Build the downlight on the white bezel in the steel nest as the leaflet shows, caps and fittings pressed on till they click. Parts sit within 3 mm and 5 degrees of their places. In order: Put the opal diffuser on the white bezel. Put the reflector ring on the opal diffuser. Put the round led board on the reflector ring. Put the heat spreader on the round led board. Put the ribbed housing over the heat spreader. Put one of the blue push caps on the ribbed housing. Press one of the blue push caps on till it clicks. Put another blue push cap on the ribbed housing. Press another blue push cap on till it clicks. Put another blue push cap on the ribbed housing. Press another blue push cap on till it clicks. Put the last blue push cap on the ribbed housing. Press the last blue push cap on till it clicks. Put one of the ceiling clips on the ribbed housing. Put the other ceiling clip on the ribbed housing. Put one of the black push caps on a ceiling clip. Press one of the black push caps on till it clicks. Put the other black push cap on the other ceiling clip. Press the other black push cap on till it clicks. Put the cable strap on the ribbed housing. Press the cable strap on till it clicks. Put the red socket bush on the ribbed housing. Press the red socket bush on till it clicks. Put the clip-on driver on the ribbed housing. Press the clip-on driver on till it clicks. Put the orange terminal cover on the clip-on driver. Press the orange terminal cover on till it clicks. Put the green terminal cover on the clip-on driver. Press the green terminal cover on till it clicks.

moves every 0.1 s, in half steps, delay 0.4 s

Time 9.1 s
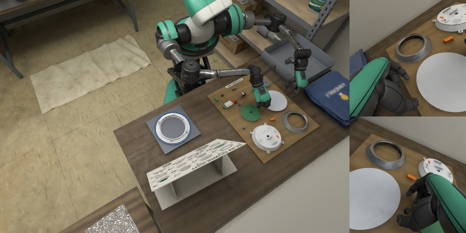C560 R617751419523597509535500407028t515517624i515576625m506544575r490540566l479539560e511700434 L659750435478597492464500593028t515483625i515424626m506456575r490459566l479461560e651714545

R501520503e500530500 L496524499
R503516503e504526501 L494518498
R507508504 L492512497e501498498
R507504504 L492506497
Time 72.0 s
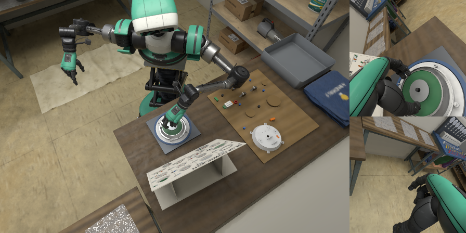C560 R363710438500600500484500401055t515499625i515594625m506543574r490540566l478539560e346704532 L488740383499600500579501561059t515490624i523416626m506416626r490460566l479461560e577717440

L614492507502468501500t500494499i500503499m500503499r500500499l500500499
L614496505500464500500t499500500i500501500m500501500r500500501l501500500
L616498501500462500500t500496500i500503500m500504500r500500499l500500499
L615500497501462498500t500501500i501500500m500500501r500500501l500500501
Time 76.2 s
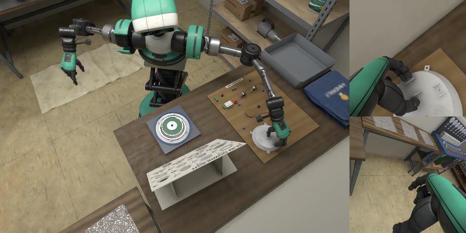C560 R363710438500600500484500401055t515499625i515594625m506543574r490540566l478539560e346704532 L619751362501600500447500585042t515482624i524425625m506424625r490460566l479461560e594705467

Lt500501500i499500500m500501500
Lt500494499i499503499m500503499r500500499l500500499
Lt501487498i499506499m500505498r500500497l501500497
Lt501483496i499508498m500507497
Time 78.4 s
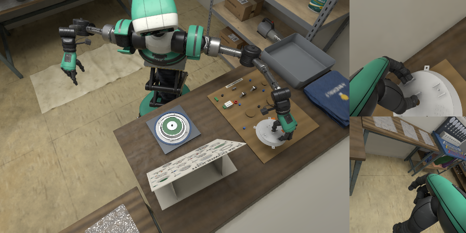C560 R363710438500600500484500401055t515499625i515594625m506543574r490540566l478539560e346704532 L619734362501600500447500585032t515478624i523431625m506430625r490458556l478459551e593705464

B501493504
B504480510
B507466517
B510455522
B512445526
B514439530
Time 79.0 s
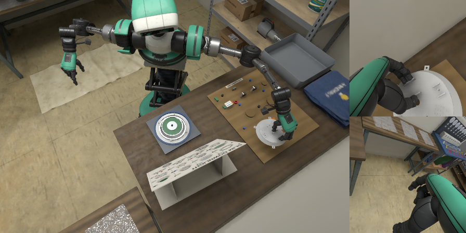C560 R363709437500600500485500401055t515499625i515594625m506543574r490540566l478539560e342704531 L620735363500600501447500585032t515478624i523431625m506430625r490458556l478459551e590705466

B515437531
B514439531
B513444528
B511452524
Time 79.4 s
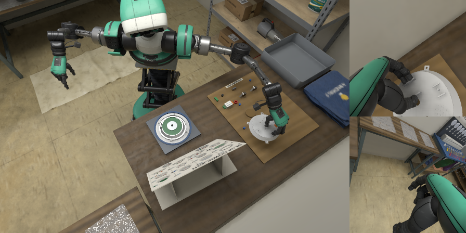C560 R347710429500600500491500400055t515499625i515594625m506543574r490540566l478539560e320704520 L609734372501600501441500581032t515478624i523431625m506430625r490458556l478459551e572705473

B508463518
B504477511
hold
hold
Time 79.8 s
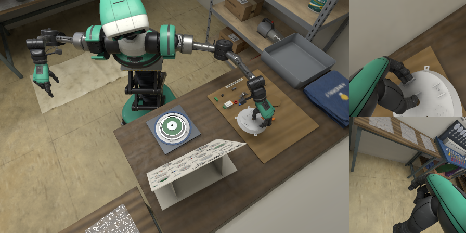C560 R330710417501600500499500400055t515499625i515594625m506543574r490540566l478539560e297704506 L595733382501600501435500576032t515478624i523431625m506430625r490458556l478459551e552705479

hold
hold
hold
hold
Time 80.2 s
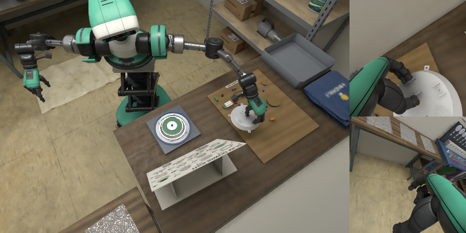C560 R325710413501600500502500400055t515499625i515594625m506543574r490540566l478539560e292704502 L591733385501600501433500574032t515478624i523431625m506430625r490458556l478459551e547705481

hold
hold
hold
hold
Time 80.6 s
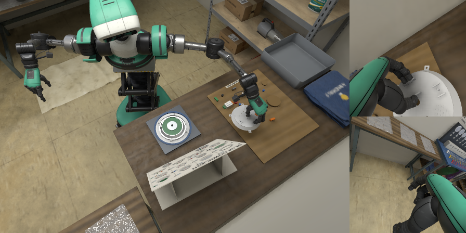C560 R325710413500600500502500400055t515499625i515594625m506543574r490540566l478539560e292704502 L591734385501600501433500574032t515478624i523431625m506430625r490458556l478459551e547705481

L498484499
L496470501
L478458501
L454460503500502500500
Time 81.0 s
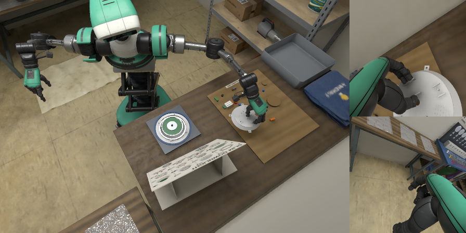C560 R325710413500600500502500400055t515499625i515594625m506543574r490540566l478539560e292704503 L591734385501600501433500574032t515478624i523431625m506430625r490458556l478459551e547705481

L425470504500504500500
L403484507500506500500t500483496i500508498r500499500l500499500
L392498506502506501500
L392506506501506503500
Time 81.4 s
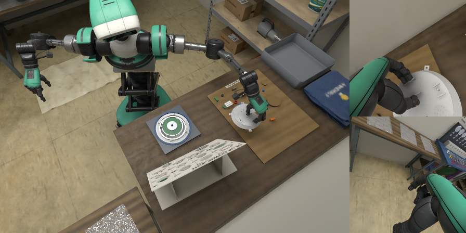C560 R325710413500600500502500400055t515499625i515594625m506543574r490540566l478539560e292704503 L588728385501600501433500574032t515478624i523431625m506430625r490458556l478459551e547704481

L392508501
L391508499499504502500
L390506494500506500500
L393506493502506501500
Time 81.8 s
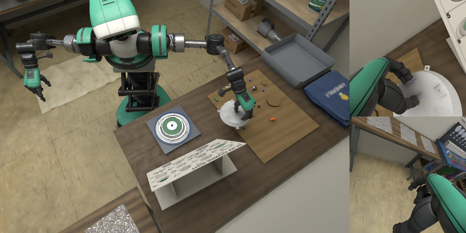C560 R325710413500600500502500400055t515499625i515594625m506543574r490540566l478539560e292704503 L569725385502600500436501577032t514478624i524431625m506430625r490457556l478458551e548701486

L392506488501506503500
L393506487499506502500
L393504487500506500500
L393504487500506500500e483532437
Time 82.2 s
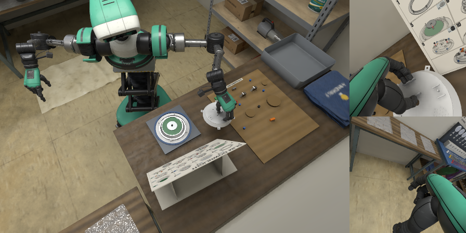C560 R325710413500600500502500400055t515499625i515594625m506543574r490540566l478539560e292704502 L547727385502600500438501579032t514478624i524431625m506430625r490457556l478458551e548703484

L393506485500506500500t502483496e479530432
L396508483500506500500
L396516483502506501500
L398520484499506502500
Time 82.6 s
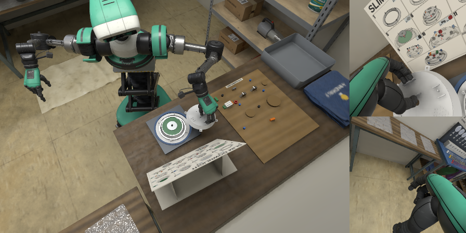C560 R325710413500600500502500400055t515499625i515594625m506543574r490540566l478539560e292704503 L525728382501600499441501581032t514478624i524431625m506430625r490457556l478458551e545710473

L412534487499506502500
L432542489500506500500
L458546494
L482542498
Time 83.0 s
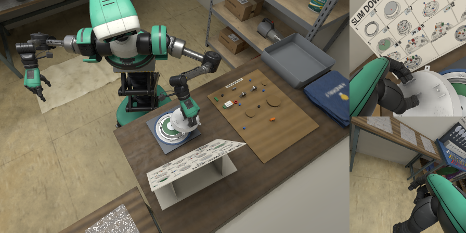C560 R325710413500600500502500400055t515499625i515594625m506543574r490540566l478539560e292705502 L503731379501600500444501583032t515478624i524431625m506430625r490457556l478458551e539716458

L496528499499502502500
L500514500
hold
Lt503483496
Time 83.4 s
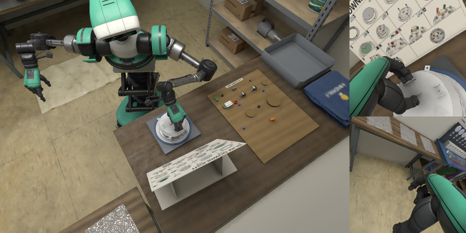C560 R325710413500600500502500400055t515499625i515594625m506543574r490540566l478539560e292705502 L491740377501600499447501585032t515478624i524431625m506430625r490457556l478458551e535721454

hold
hold
L502500501
L503502503502498501500
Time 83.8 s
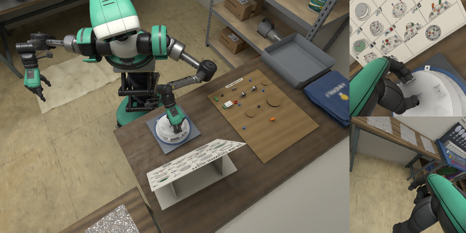C560 R325710413500600500502500400055t515499625i515594625m506543574r490540566l478539560e292705502 L490743376501600499448501585032t515478624i524431625m506430625r490457556l478458551e535722455

L505504504504496499500
L505502504504496499500
L503504503502496501500
L501508503
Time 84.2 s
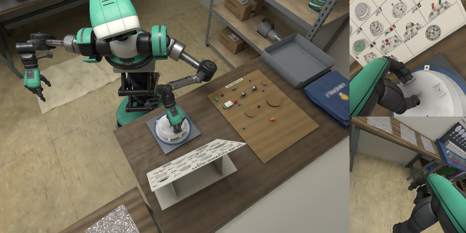C560 R325710413500600500502500400055t515499625i515594625m506543574r490540566l478539560e292705502 L491743377501600499448501585032t516478624i524431625m506431625r490457556l478458551e535722455

L501510503
L500506500
L500504500
L500504500
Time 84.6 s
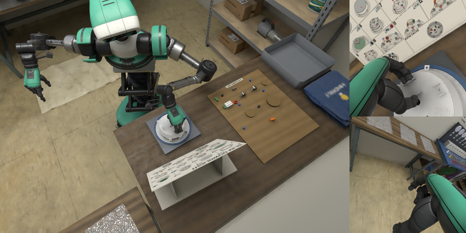C560 R325710413500600500502500400055t515499625i515594625m506543574r490540566l478539560e292705502 L491744377500600501445499584032t516478624i524431625m506431625r490457556l478458551e535722455

L499504502
L499504502
L500498500
hold
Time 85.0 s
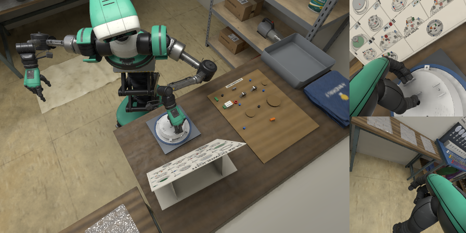C560 R325710413500600500502500400055t515499625i515594625m506543574r490540566l478539560e292705502 L491746377500600501445499584032t516478624i524431625m506431625r490457556l478458551e536722455

hold
hold
hold
hold
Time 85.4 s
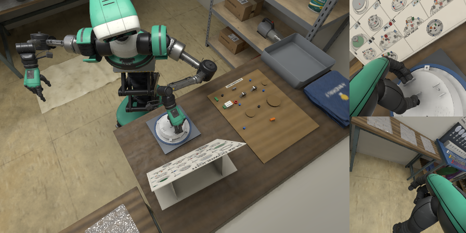C560 R325710413500600500502500400055t515499625i515594625m506543574r490540566l478539560e292705502 L491746377500600501445499584032t516478624i524431625m506431625r490457556l478458551e535722455

hold
L501498503500504500500t500483496
L501496503500506500500
L501496503500506500500
L499500502
L500504500
L500504500
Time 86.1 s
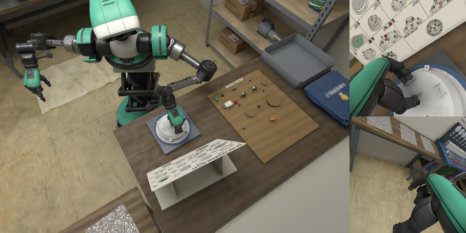C560 R325710413500600500502500400055t515499625i515594625m506543574r490540566l478539560e292705502 L492746377500600501447499585032t516478624i524431625m506431625r490457556l478458551e536722456

L502506501
hold
L500498500
hold
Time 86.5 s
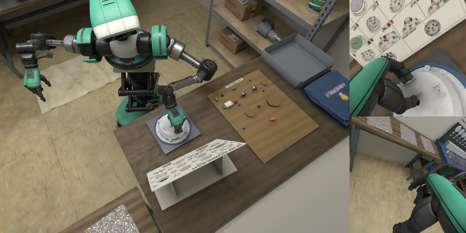C560 R325710413500600500502500400055t515499625i515594625m506543574r490540566l478539560e292705502 L492746378500600501448499586032t515478624i524431625m506431625r490457556l478458551e536722456

hold
hold
hold
hold
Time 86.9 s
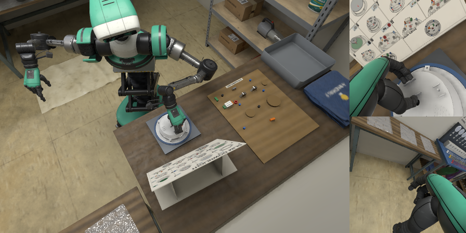C560 R325710413500600500502500400055t515499625i515594625m506543574r490540566l478539560e292705502 L492746378501600501448499586032t515478624i524431625m506431625r490457556l478458551e536722456

hold
L502498501500498500500
L502496501500496500500
L500498500500496500500
hold
L500504500
L500504500
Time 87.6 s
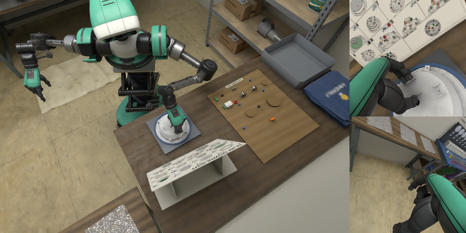C560 R325710413500600500502500400055t515499625i515594625m506543574r490540566l478539560e292705502 L492746378501600501447499585032t515478624i524431625m506431625r490457556l478458551e536722456

L499506502
L499504502
L500504500
L500498500
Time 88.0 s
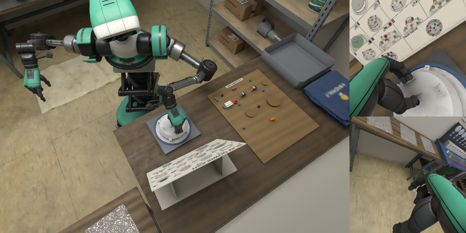C560 R325710413500600500502500400055t515499625i515594625m506543574r490540566l478539560e292705502 L492746378501600501446499584032t515478624i524431625m506431625r490457556l478458551e536722456

Lt502483496i499508499
hold
hold
hold
hold
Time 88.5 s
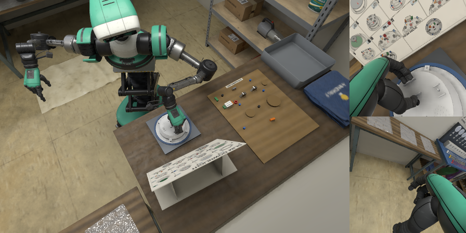C560 R325710413500600500502500400055t515499625i515594625m506543574r490540566l478539560e292705502 L492747378500600502446499584032t515478624i524431625m506431625r490457556l478458551e536723456

L500500500t501490498i499504499m500505499
Lt500499500i500501500m500501500
Lt500501500i500499500m500499500
Lt500502500i500498500m500498500
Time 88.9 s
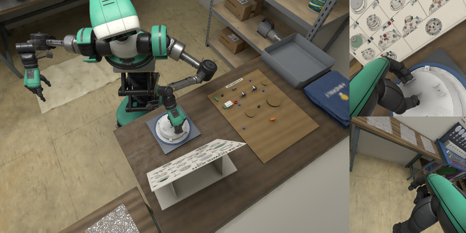C560 R325710413500600500502500400055t515499625i515594625m506543574r490540566l478539560e292705502 L492747378501600501446499584032t515478624i524431626m506431625r490457556l478458551e536723456

Lt500502500i500498500m500498500
Lt500503500i500497500m500497500
Lt500505500i500494500m500495500r500502502l500501501
Lt500505500i500495500r500501504l500500503
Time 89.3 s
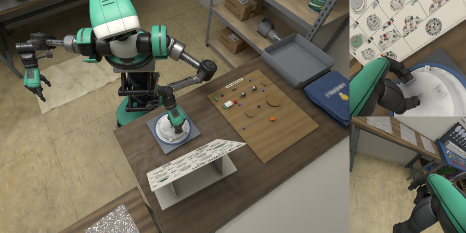C560 R325710413500600500502500400055t515499625i515594625m506543574r490540566l478539560e292705502 L492747378500600501446499584034t515479624i524430626m506430625r490457556l478458551e536723456

Lt500505500i500497500r500503505l500501504
Lt500501500r500501506l501502506
L502494501t500498500
L502484501r500499503
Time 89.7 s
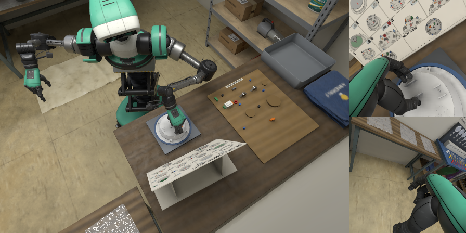C560 R325710413500600500502500400055t515499625i515594625m506543574r490540566l478539560e292705502 L492747378500600501446499584044t515483624i524424626m506425625r490459558l478459552e536723456

L500472500r500500502l500500502
L500460500r500500502
L500456500
L500466500
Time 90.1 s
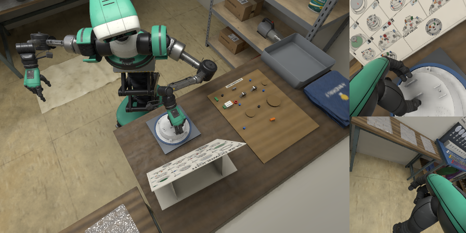C560 R325710413500600500502500400055t515499625i515594625m506543574r490540566l478539560e292705502 L492746378500600501446499584045t515483624i524423626m506424626r490460564l479461558e536722456

L497480501
hold
hold
hold
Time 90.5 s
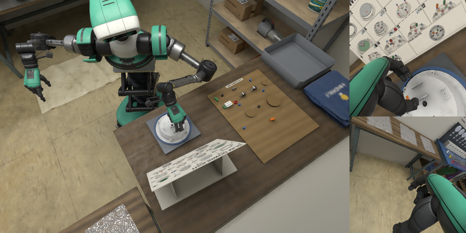C560 R325710413500600500502500400055t515499625i515594625m506543574r490540566l478539560e292705502 L492738377500600501446499584044t515483624i524423626m506424626r490460566l478461559e535721454

Lt500501500i500499500
Lt499506501i498492501m499508497
Lt499516501i495482501m499526480
Lt500524500i493476499m499529464
Lt501523498i494479497m500523460
Li498488497m500507472
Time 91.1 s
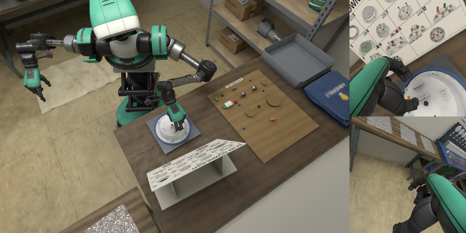C560 R325710413500600500502500400055t515499625i515594625m506543574r490540566l478539560e292705502 L491737378500600501446499584046t515484624i524421626m506425625r490460566l478461559e535720453

Lt500507498i497496498m501503484
Lm501501492
hold
Li500499500m500500498
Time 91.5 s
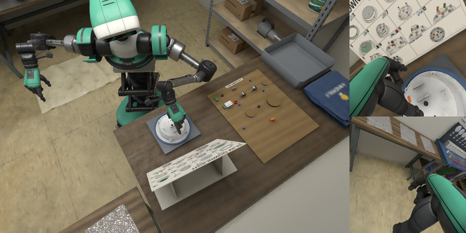C560 R325710413500600500502500400055t515499625i515594625m506543574r490540566l478539560e292705502 L491737378500600501446499584069t515509624i517395624m506456582r490460566l478461559e535720453

hold
hold
hold
L516498503t500492501i500503501
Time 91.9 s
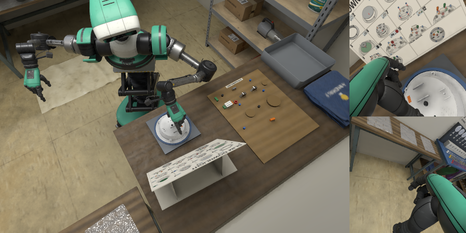C560 R325710413500600500502500400055t515499625i515594625m506543574r490540566l478539560e292705502 L491737378500600501446499584072t515512623i515394623m506457575r490460566l478461559e535720453

L532498505500502500500t500486502i500509502
L552496509500504500500t500484501i500511501
L568494511500504500500t500487500i500512500
L588492515498504499500t500489500i500512500
L600494515500506500500t500488500i500513500
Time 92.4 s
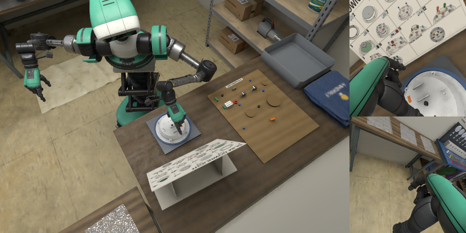C560 R325710413500600500502500400055t515499625i515594625m506543574r490540566l478539560e292705502 L493737378500600501446499584067t515508624i515396624m506456574r490460566l478461559e536720455

L608494518500506500500t500485500i500514500
L611492517500504500500t500487500i500512500
L611492515500504500500t500490500i500512500
L610494512500504500500t500492500i500511500
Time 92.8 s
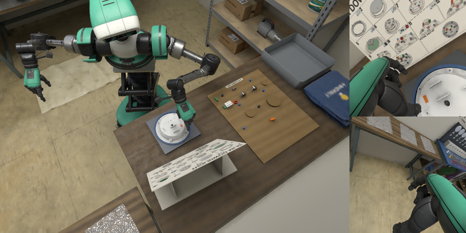C560 R325710413500600500502500400055t515499625i515594625m506543574r490540566l478539560e292705502 L509736380501600501449500586042t515492624i515412625m506456574r490460566l478461559e544714469

L611498510498504499500t500500499i500503500
L611498508498504499500t501493498i501508498m500500498r500500498l501500499
L612498507500504500500t500498500i499503500m500500501r500500501l501500500
L611502502500506500500t500496500i500505500m501500500r499500500
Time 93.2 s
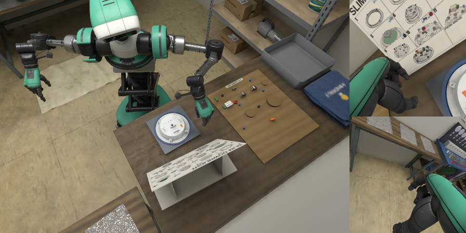C560 R325710413500600500502500400055t515499625i515594625m506543574r490540566l478539560e292705502 L531734383501600502453499588020t515477624i515427625m506456574r490460566l478461559e548703484

L611506498t500492498i500508498m500500498r500500498l500500498
L610508493498504499500t500501500i499500500m500500501r500500501l500500501
L607518490498504499500t500496499i500504499m499500500r500500499l500501500
L603528491498506499500t499505502i499495502m500500502r500500502l500500502
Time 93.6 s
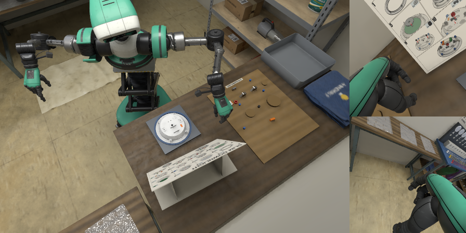C560 R325710413500600500502500400055t515499625i515594625m506543574r490540566l478539560e292705502 L554734385501600502456499590012t515472624i516434625m506457574r490460565l479461559e548698491

L581546492t500498500i500502500m500499500r499500500l501500500
L557556494499504497500t500503501i500497501m500500501r500500501l500500501
L528558497499504497500
L511548499
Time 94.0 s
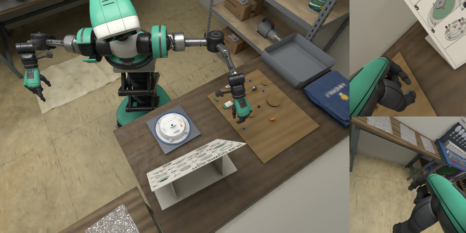C560 R325710413500600500502500400055t515499625i515594625m506543574r490540566l478539560e292705502 L577737384501600501459499591007t515469623i515438624m506457574r490460565l479461559e548702486

L502532501
L499516502
L500504500
Lt500501500
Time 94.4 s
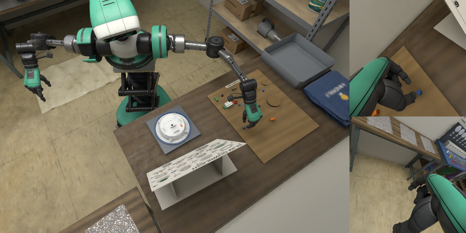C560 R325710413500600500502500400055t515499625i515594625m506543574r490540566l478539560e292705502 L587748383501600501462500593010t515471624i516435625m506457574r490460566l479461560e548705483

hold
hold
L499508502
L501516503
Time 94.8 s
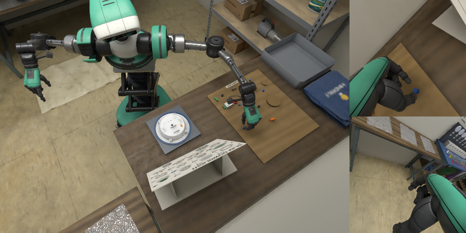C560 R325710413500600500502500400055t515499625i515594625m506543574r490540566l478539560e292705502 L587751383501600500462500593011t515472624i516435625m506457575r490460566l478461560e548705484

L501522503502500501500
L502520501
L500518500
L500512500
hold
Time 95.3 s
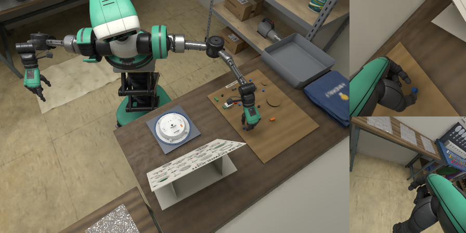C560 R325710413500600500502500400055t515499625i515594625m506543574r490540566l478539560e292705502 L587754383501600501462500593011t515472624i516435625m506457575r490460566l478461560e548706484

hold
L500500500t500498500i500503500
Lt500496500i500505500
Lt500496500
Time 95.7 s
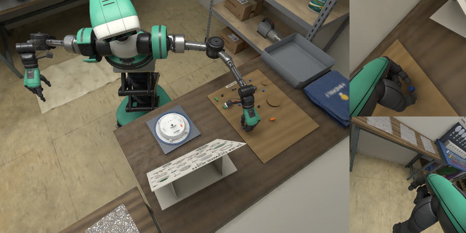C560 R325710413500600500502500400055t515499625i515594625m506543574r490540566l478539560e292705502 L587757383501600501462499593011t515472624i516435625m506457575r490460566l478461560e547706484

Lt500496500i500505500
Lt500496500i500505500
Li501505500
Lt500496500i501506500
Lt500498499i500504498m500500499l500500499
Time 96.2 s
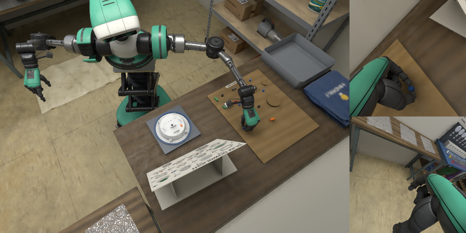C560 R325710413500600500502500400055t515499625i515594625m506543574r490540566l478539560e292705502 L587757383501600501462499593005t515468624i516440626m506457575r490460566l478461560e548706484

Lt501494498i501507497m500500497r500500497l501500497
Lt501493498
Lt501491498i501507498m500500497r500500497
Lm500500497r500500497l501500497
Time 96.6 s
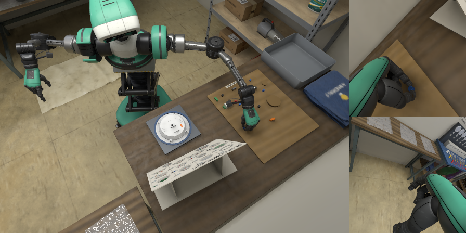C560 R325710413500600500502500400055t515499625i515594625m506543574r490540566l478539560e292705502 L587757383501600501462499593002t515467625i516443626m506457574r490460566l478461560e548706484

Lm500500497r500500497
Li501508498m500500497r500500497
Lm500500497r500500497l500499498
L500496500
